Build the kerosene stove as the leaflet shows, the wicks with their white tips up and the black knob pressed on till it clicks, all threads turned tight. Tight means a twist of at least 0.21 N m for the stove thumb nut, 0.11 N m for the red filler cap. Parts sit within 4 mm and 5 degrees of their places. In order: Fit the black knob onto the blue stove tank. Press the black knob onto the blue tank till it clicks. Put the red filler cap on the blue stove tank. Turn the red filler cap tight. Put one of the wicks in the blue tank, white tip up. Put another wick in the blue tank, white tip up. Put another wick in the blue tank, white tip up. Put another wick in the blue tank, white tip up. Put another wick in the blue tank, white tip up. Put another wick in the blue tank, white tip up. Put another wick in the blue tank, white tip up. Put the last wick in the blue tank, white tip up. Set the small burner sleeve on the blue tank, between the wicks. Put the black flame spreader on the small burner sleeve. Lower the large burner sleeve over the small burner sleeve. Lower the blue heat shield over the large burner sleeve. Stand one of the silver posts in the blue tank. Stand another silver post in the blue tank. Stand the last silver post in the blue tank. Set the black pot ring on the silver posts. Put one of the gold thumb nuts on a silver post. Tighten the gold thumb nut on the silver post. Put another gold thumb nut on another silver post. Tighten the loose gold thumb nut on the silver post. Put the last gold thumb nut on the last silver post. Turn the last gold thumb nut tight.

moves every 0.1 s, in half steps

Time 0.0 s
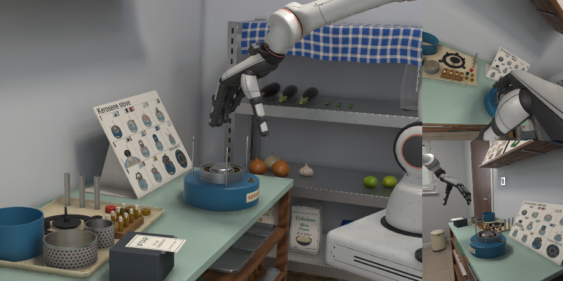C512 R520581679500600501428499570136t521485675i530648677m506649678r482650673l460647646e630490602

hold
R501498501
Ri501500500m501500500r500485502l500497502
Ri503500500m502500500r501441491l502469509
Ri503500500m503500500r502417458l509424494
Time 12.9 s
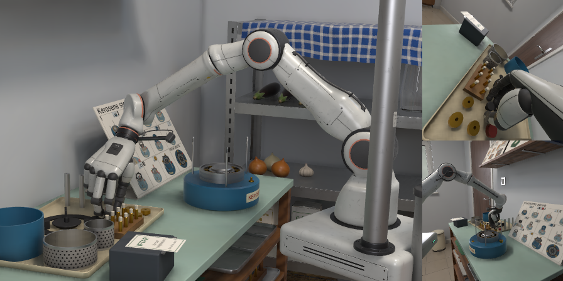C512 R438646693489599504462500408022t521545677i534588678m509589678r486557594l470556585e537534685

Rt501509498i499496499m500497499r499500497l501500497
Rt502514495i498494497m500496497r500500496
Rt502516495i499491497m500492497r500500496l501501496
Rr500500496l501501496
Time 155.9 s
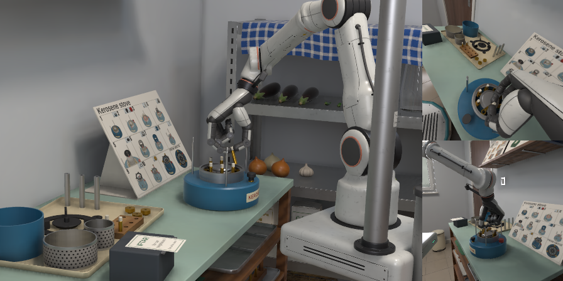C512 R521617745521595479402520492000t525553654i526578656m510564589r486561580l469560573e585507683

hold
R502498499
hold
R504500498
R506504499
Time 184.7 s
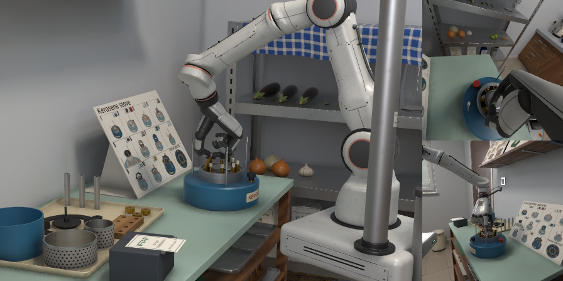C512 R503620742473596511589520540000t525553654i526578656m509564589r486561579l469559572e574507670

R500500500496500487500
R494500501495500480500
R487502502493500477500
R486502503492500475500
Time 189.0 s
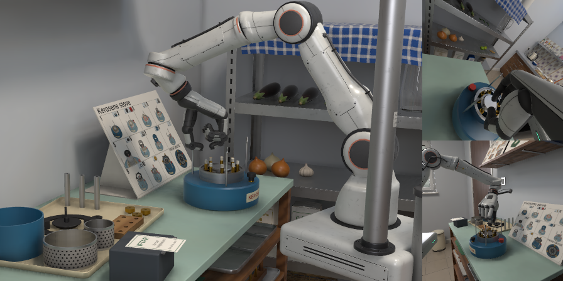C512 R501614742506600502592494538006t524547654i525587657m509562605r486557593l469555585e556517679

Rt500499502i499502503m500500502
Rt500491511i498515514m499501516
Rt499468522i500535521m498513544
Rt498450519i505551515m496551564
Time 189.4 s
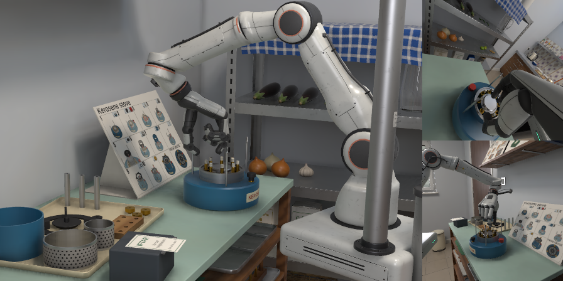C512 R501614742506600502592494538044t524525673i524615677m507567639r486557593l469555585e555517679

Rt499455509i508542505m500581552
Rt498470499i508523499m502570525
Ri505508499m503537504
Rt499494498m502512499
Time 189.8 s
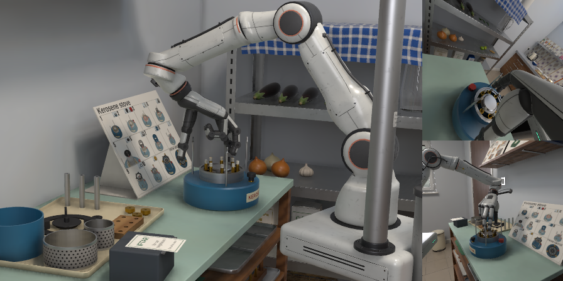C512 R501614742506600502592494538136t521486676i533647677m509646678r486557593l469555585e555517679

hold
hold
Rt500499500m500501500
Rt500502501i500499501m500499500
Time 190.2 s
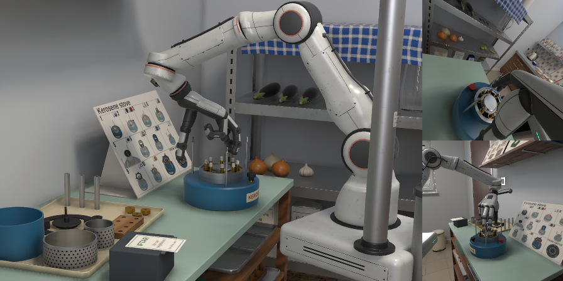C512 R501614742506600502592494538136t521484675i533648677m509649678r486557593l469555585e555517679

R498492492500496500500t500513502i500490501m500493500
R491482482500492500500t500516501i500485501m500488500
R478484460501484502500t500513500i500487500m500488500
R463494438501478502500t500509500i500489500m500488500
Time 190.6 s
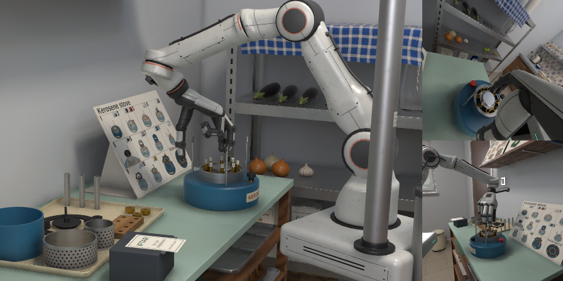C512 R497611736505600503588494546112t522501677i533632678m509636678r486557593l469555585e556515676

R455504422500472500500t500506500i500488500m500488500
R449510416498466501500t500507500i500495500m500488500
R449510416499464503500i500496500m500495500
R452510417499462503500t500504500m500496500
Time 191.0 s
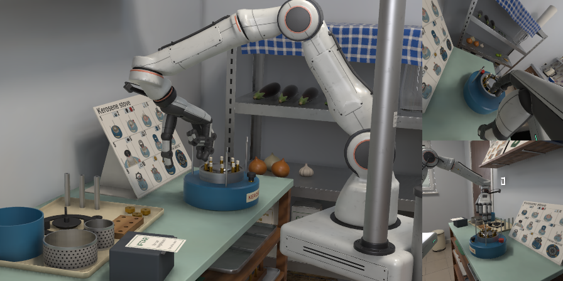C512 R485614718504600504574494567094t522508677i533624678m509624678r486557593l469555585e556514667

R454510420499462503500i500497500m500499500
R455510422496462502500t500506500i500496500m500496500r500500497l501501497
R456508426496464502500t500502500i500499500m500499500r500500501l501500500
R456508426497464504500r500500501
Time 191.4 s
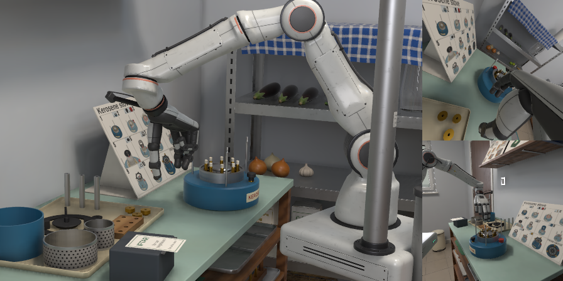C512 R474616700503600504551495586087t522512677i533621678m509621678r486557593l470555584e555514660

R457508427497464504500t500498500m500501500
R456508430496462502500
R455510428496462502500
R455510428499464503500
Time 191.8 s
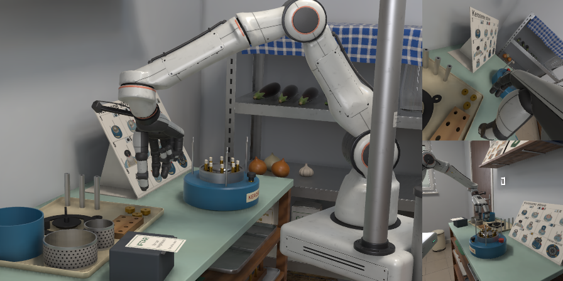C512 R464619684502600504525496597089t522511677i533621678m509622678r486557594l470555585e554514654

R454508425499462503500
R454508425497462504500
R454508425497464504500
R451510424496464502500
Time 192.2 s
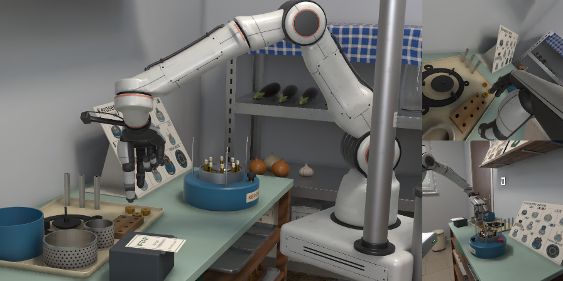C512 R453621666501600504496496600089t522511677i533621678m509622678r486557594l470555585e553515648

R448512418496462502500
R447510415496464502500
R449512420496468502500
R454516429497470504500
